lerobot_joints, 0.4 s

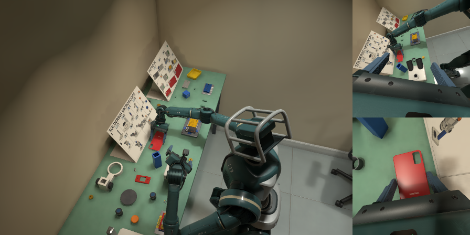R joints 72 26 -68 31 -79 82 -89, 626 -239 25, 1 52 -86, 100 -2 0, 79. L joints 66 36 -22 124 -80 86 -34, 366 61 372, 17 -84 -52, -85 15 -51, 110. Torso joints 330. Base. Camera 131 756 1451, 23 -63 -74, -95 -31 -3
{"right_j1.pos": 72.2, "right_j2.pos": 25.6, "right_j3.pos": -68.1, "right_j4.pos": 31.1, "right_j5.pos": -78.8, "right_j6.pos": 82.0, "right_j7.pos": -89.5, "right_grip.pos": 71, "left_j1.pos": 65.6, "left_j2.pos": 35.8, "left_j3.pos": -22.4, "left_j4.pos": 124.0, "left_j5.pos": -79.8, "left_j6.pos": 85.6, "left_j7.pos": -34.4, "left_grip.pos": 100, "t1.pos": 329.7, "forward.pos": 0.0, "left.pos": 0.0, "turn_left.pos": 0.0}

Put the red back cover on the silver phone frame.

{"right_j1.pos": 72.7, "right_j2.pos": 26.3, "right_j3.pos": -68.0, "right_j4.pos": 32.5, "right_j5.pos": -78.8, "right_j6.pos": 82.5, "right_j7.pos": -88.5, "right_grip.pos": 65, "left_j1.pos": 65.6, "left_j2.pos": 35.8, "left_j3.pos": -22.4, "left_j4.pos": 124.1, "left_j5.pos": -79.8, "left_j6.pos": 85.6, "left_j7.pos": -34.4, "left_grip.pos": 100, "t1.pos": 329.8, "forward.pos": 0.1, "left.pos": 0.2, "turn_left.pos": 0.0}
